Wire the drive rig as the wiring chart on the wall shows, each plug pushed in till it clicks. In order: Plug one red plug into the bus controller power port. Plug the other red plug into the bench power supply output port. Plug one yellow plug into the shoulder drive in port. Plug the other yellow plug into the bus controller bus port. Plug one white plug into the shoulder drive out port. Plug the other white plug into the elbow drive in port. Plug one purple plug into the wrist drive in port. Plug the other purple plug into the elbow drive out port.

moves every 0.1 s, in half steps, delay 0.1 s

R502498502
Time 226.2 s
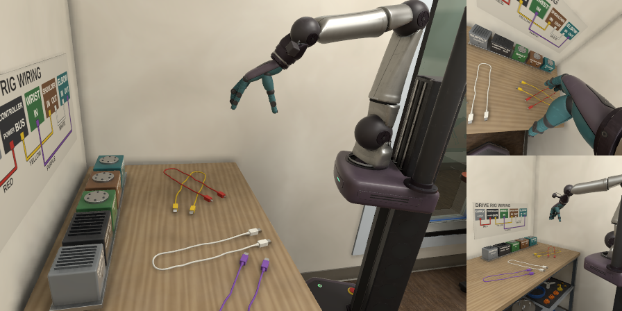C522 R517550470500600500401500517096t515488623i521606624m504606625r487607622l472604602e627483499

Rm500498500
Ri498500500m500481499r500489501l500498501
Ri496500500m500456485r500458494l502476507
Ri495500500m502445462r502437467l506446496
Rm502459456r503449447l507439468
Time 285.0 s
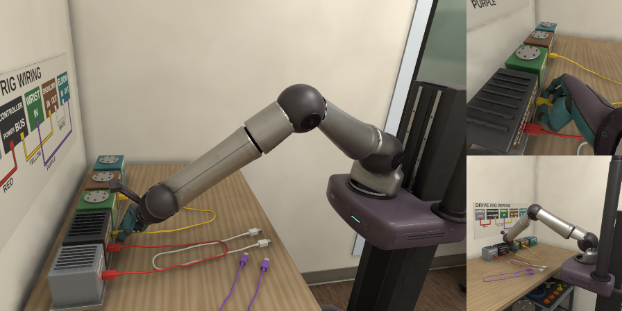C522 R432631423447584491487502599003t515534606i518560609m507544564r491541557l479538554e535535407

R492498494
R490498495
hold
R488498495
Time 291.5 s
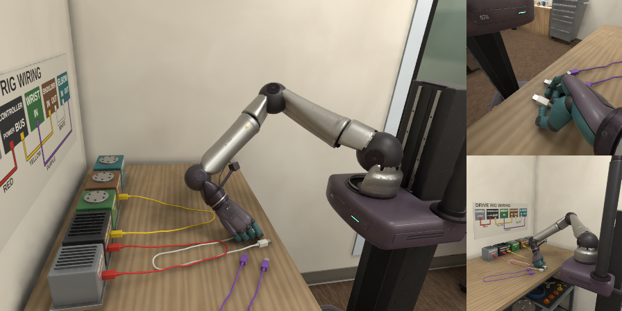C522 R523639444545584532558500419014t517526606i518568608m507544575r490540566l478539559e535548497

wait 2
Rt501505500i500495500
hold
Ri500494500
Rt500502500i501494500
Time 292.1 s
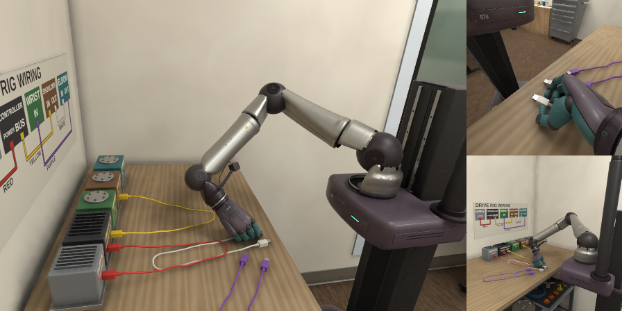C522 R523639444545584532558500419008t518530606i518564608m507544575r490540566l478539559e535548497

Ri501494500
Rt500499500i500499499
Rt501507496i502492495m500500498r500501499l501500499
R502500500t502516491i503485489m500500497r500500497l501500497
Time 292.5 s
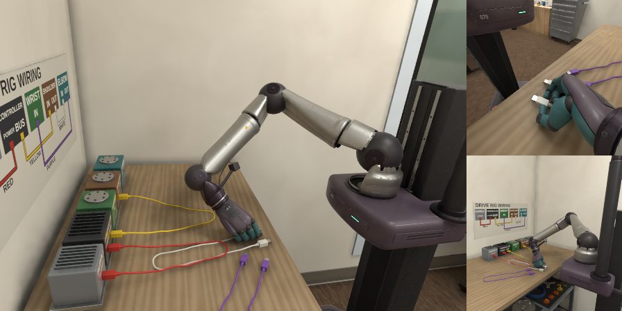C522 R523639444545584532558500419005t518531606i519559608m507544574r490540566l479539559e535548497

Rt503522487i505480486m500500497
Rm500500497r500500497l501500497
Rt503523487i504477485m500500497r500500497l501500498
Rm500500497r500500497l501500498
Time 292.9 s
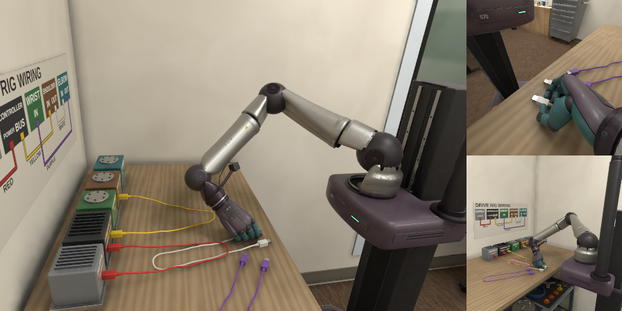C522 R523639444545584532558500419004t518533606i518560608m507544570r490540563l479539556e535548497

Ri506477484m500500497r500500497l500500498
hold
Rt503523485i505477483m500500497r500501497l500500498
hold
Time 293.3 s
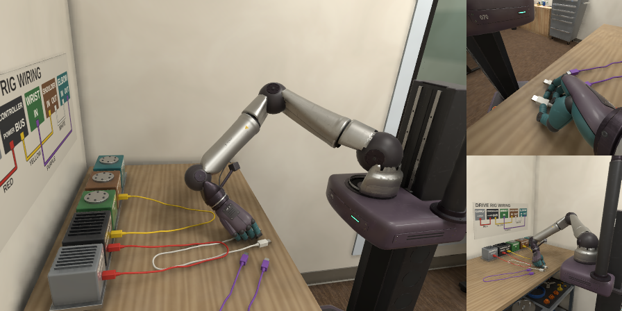C522 R523639444545584532558500419004t518533607i518559609m507544567r490540559l479539553e535548497

Rm500500498l501499501
hold
Rm500500499
hold
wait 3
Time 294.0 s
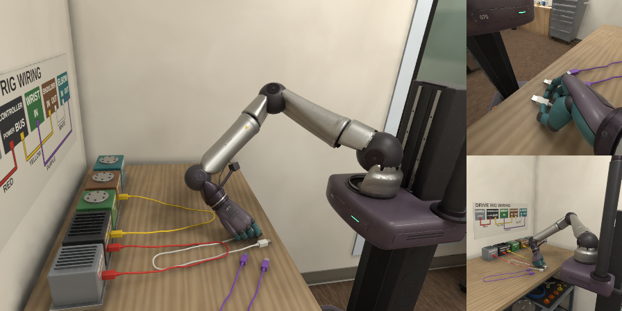C522 R523639444545584532558500419004t518533607i518559609m507544564r490541558l479538554e535548497

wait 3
R502488500e505508510
R502472500e511508517
R502450500500498500500e515494517
R498434502500496500500
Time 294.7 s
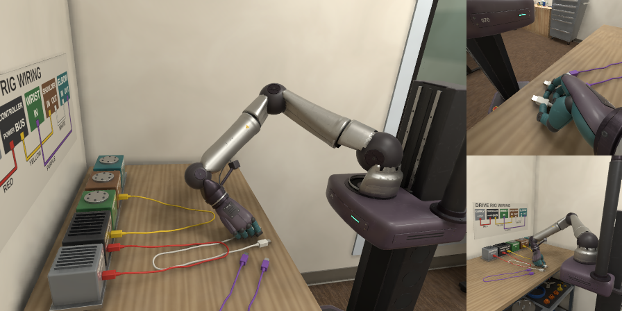C522 R523637444545584532558500419004t518533607i518559609m507544564r490541558l479538554e535548498

R483430511500482500500
R465434518500464500500
R443452527500446500500
R432470534500432500500e458494432
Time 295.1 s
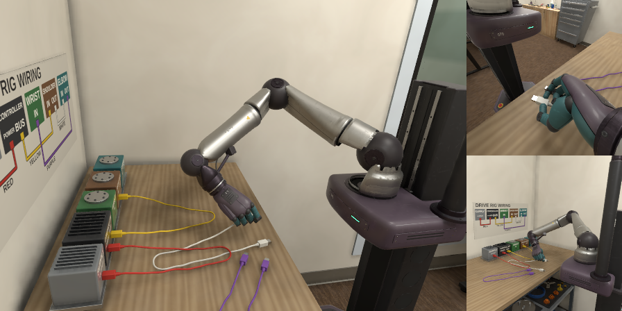C522 R519626446540584537568500426004t518533607i518559609m507544564r490541558l479538554e536544498

R424486538500426500500
R422492540502422500500
R422496542502422500500e464488420
R420498542502422500500e471466407
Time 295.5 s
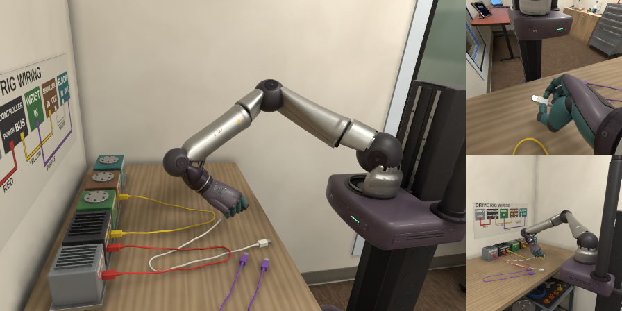C522 R506623453522584550591500460004t518533607i518559609m507544564r490541558l479538554e530544487

R420498544502422500500e481450403
R420498544502420500500e489450410
R420498544500420502500e496452422
R418498546500420502500e501462446
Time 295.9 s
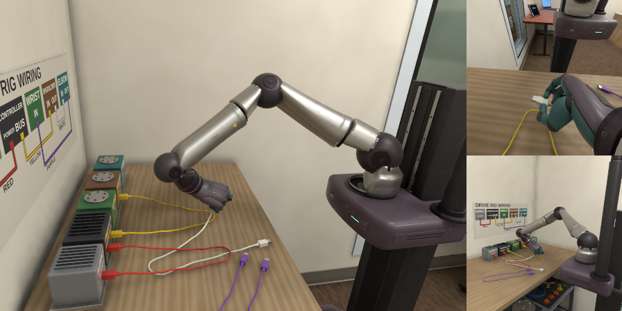C522 R492624461499584555600500502004t518533607i518559609m507544564r490541558l479538554e526538473

R418498546500420500500
R419498548500420500500
R420498546500420500500
R421498548500420502500
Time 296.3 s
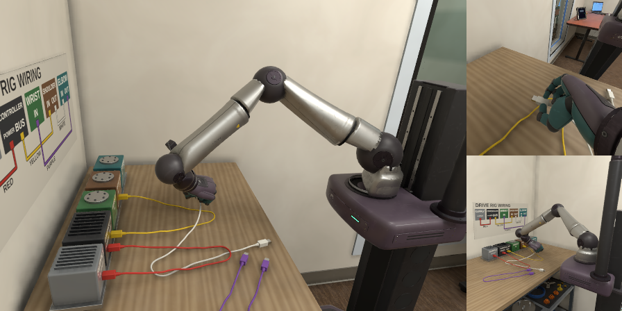C522 R477623468476584548589500545003t518533607i518559609m507544564r490541558l479538554e527533466

R419498548500420502500
R419498548500420502500
R419498548500420500500
R418500546500420500500
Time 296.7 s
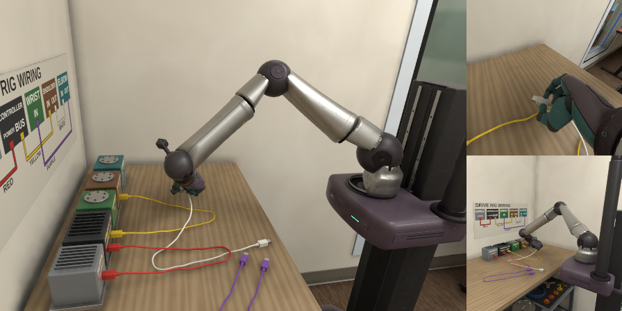C522 R461623476455584531557500582003t518533607i518559609m507544564r490541558l479538554e530528470

R419498548500420500500
R419500548500420500500
R417500549500420502500
R414502547500422502500
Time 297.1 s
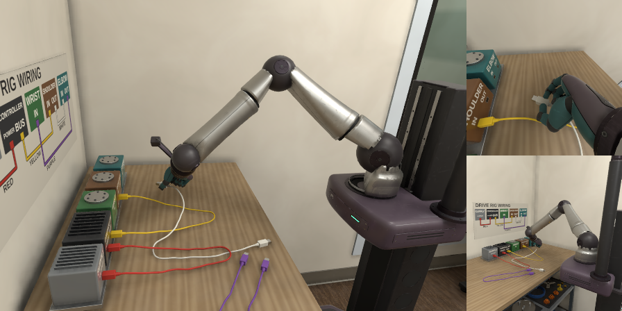C522 R446623483447584508516500599003t518533607i518559609m507544564r490541558l479538554e534526478

R412508541502428502500
R412516531502436502500
R417526517504454502500
R426532504504472502500
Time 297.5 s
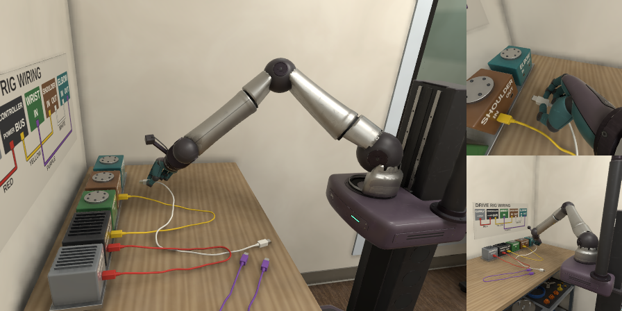C522 R433625487447584491482499598003t518533607i518559609m507544564r490541558l479538554e536528483

R444534495504488502500
R458528494504496502500
R476518495
hold
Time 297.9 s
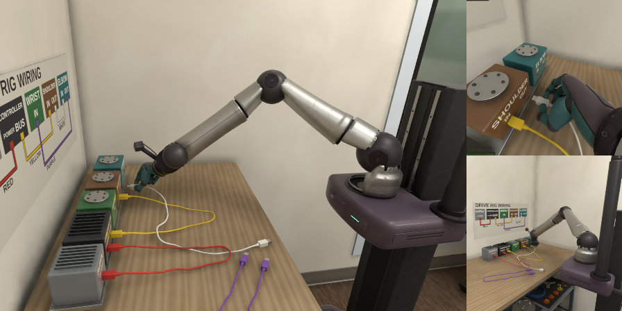C522 R423631487447584489474496597003t518533607i518559609m507544564r490541558l479538554e530538482

hold
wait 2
R496498496500496502500
R488498493498492502500
R486498493
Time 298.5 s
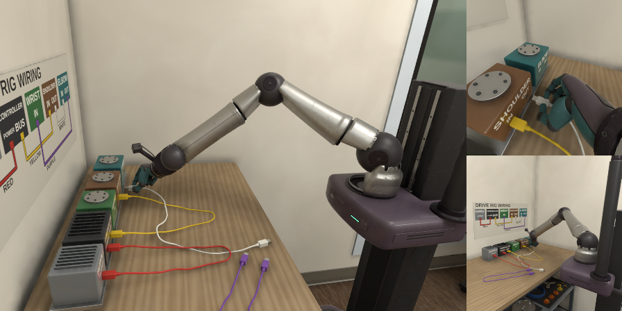C522 R423631486447584489474496596003t518533607i518559609m507544564r490541558l479538554e530539482

R488498495
R492498496
R492500494498502502500
R492500494498504500500
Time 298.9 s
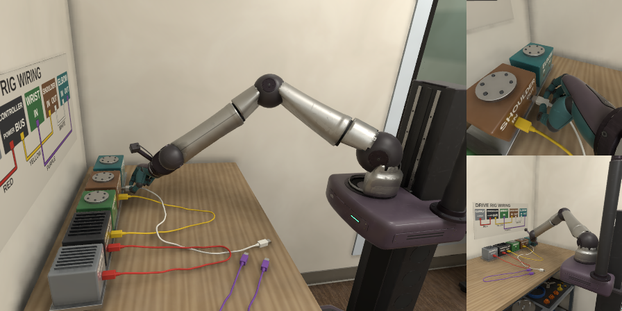C522 R420631485447583487471497596003t518533607i518559609m507544564r490541558l479538554e529540482

R490498495496506500500
R488498493496508498500
R488498493494508498500
R487498491494508498500
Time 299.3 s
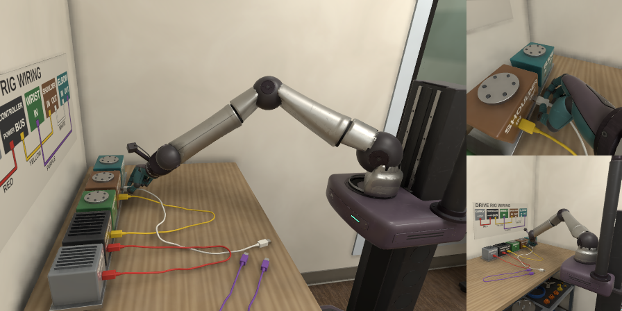C522 R418631485446583487475499597003t518533607i518559609m507544564r490541558l479538554e528542481

R490498493494508498500
R489498491496506500500
R489498491496506500500
R487498491
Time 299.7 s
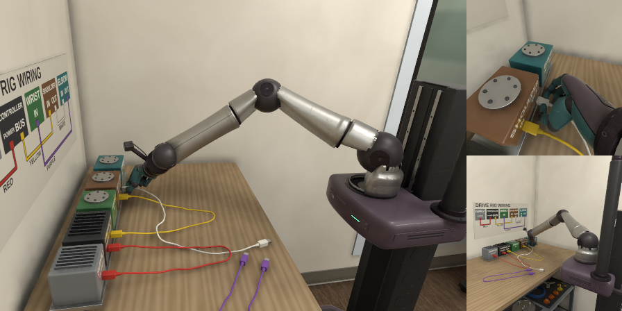C522 R418631485447584487479502598003t517533607i518560609m507544564r490541558l479538554e527543481

hold
hold
R489500491
R489498491
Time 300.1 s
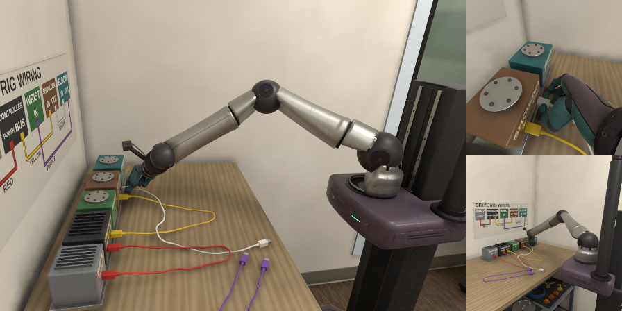C522 R417631484446583487481502598003t516533606i518560609m507544564r490541558l479538554e527544480

R489498491
R489498491
R489500491
R489500491
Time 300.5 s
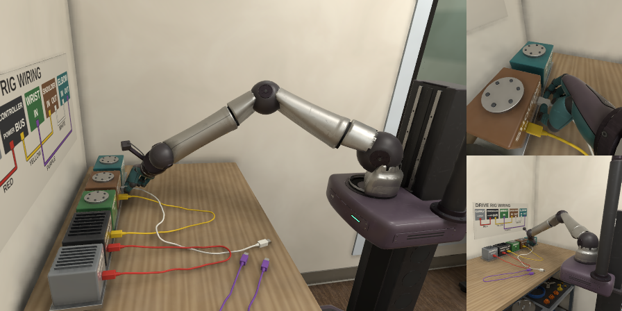C522 R416631484446583487481503598003t517533606i518560609m507544564r490541558l479538554e526544480

R489500491
hold
hold
hold
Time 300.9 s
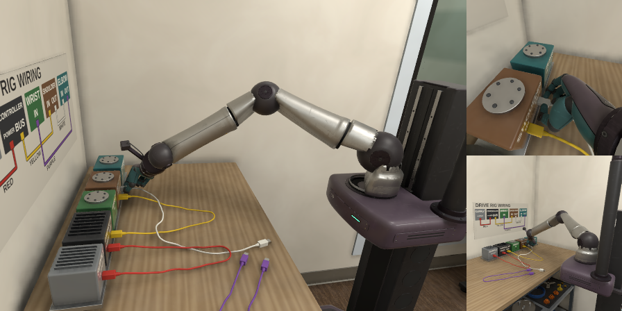C522 R416631484446583487481503598003t516534606i518560609m507544564r490541558l479538554e526545480

R498500496t503512494i503486493
R504500502t501500500i500499500
R504500504t499497500i498502500
R504496506t500495501i496504500
R508488506t500491501i498509499m500500503r500500502l500500501
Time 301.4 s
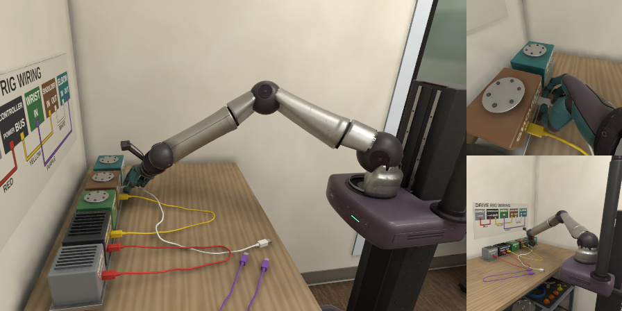C522 R416631484446583487480503598006t516532606i519561609m507544564r490541558l479538554e526544480

R516472507t501494501m500500506r500500504l500500502
R528454504500502500500t501498500i499504499m500500506l500501504
R540442502500508500500m500500506e527450513
R559444489500524500500i500499499r500500502l500500503
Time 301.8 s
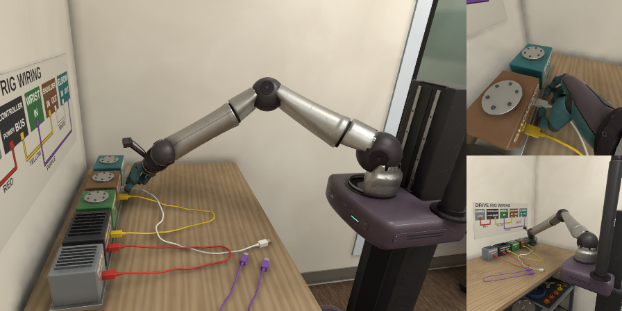C522 R418628485446583487480503598016t517526607i517569609m507544570r491540561l479538556e528541481

R577454476500540500500m499500503r500500502l500500502
R592470457500558500500
R599482447502570498500r500500502
R603492440502578498500
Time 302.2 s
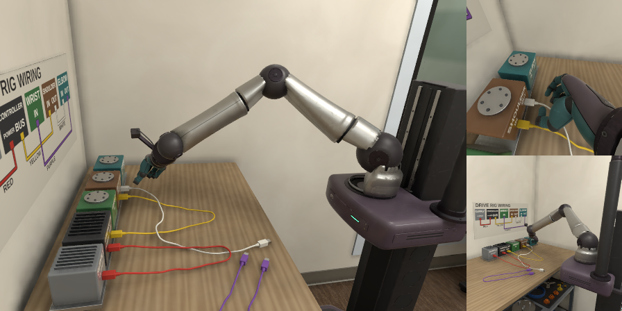C522 R429620483444583497499503600015t517526607i517568608m506544574r490541564l479539559e532532479

R603496438502580498500r500500502
R603500438502582498500
R603500438500582498500
R603502438500582498500
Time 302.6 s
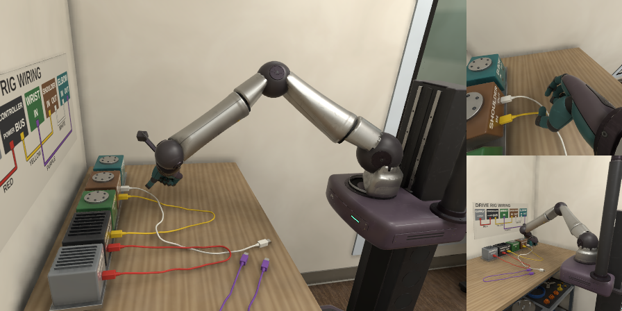C522 R447619473450583524547503588014t517527607i517568608m506544574r491540566l479539559e528530467

R603500438500582498500
R601500440500582498500
R601500440500582498500
R599502441500584496500
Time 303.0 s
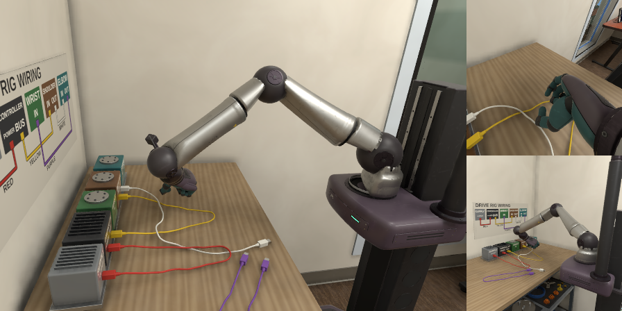C522 R462619465463583541578503563014t517527607i517568608m506544574r491540566l479539559e526532463

R599500441500584496500e491512474
R599500441500582496500e495506482
R599500441500582498500
R599500441500582498500
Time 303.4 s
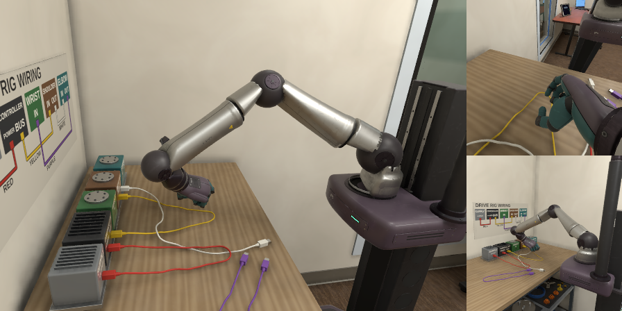C522 R481619455490584554599502516014t517527607i517568608m506544574r491540566l479539559e525534459

R597500443500584498500e506500534
R599500445498584498500e512492545
R599500445498584498500e519484553
R599500445498582498500e526482567
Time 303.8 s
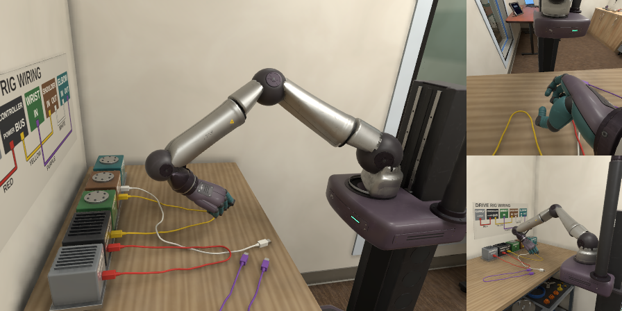C522 R498620446515584553596502471014t517527607i517568608m506544574r491540566l479539559e527532465

R599500445498582498500e531494590
R597502445498584498500e538508614
R593506447498582498500e543524626
R579522452498574498500e538542618
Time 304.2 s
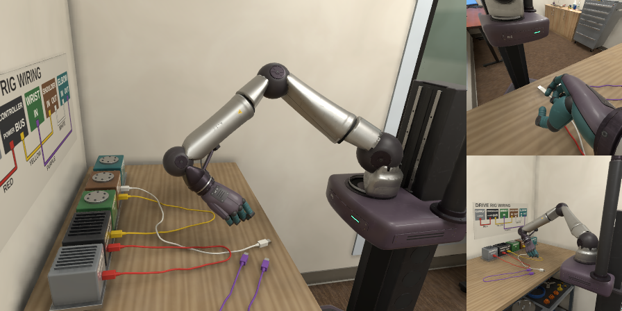C522 R513620437534584543577501436014t517527607i517568608m506544574r491540566l479539559e531531476

R562538459498560500500e530560603
R534552470498540500500e512572573
R513554483e499576548
R500538492e495556526
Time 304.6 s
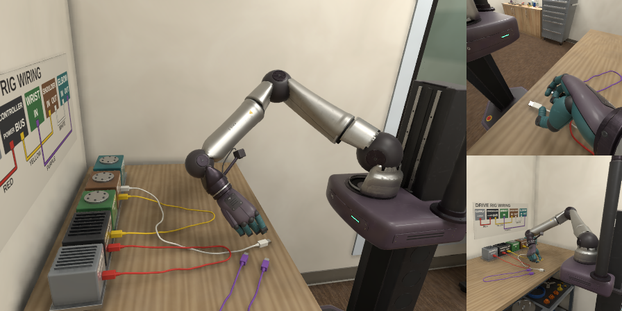C522 R524625430547584528550501413014t517527607i517568608m506544574r491540566l479539559e536539493

R498520496e497532512
Re498512504
hold
hold
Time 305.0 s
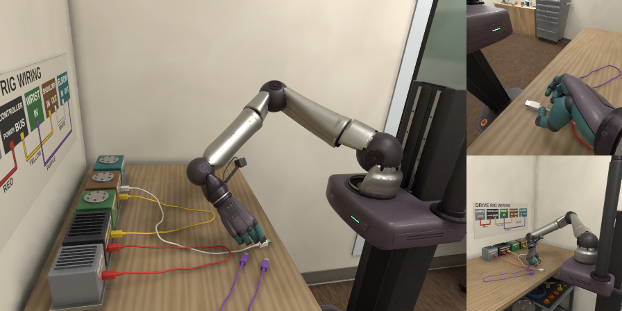C522 R524630429548584526546500411014t517527607i517568608m506544574r491540566l479539559e535546496

hold
R512516505e503522514
R523532511e505542526
R527542513e508558534
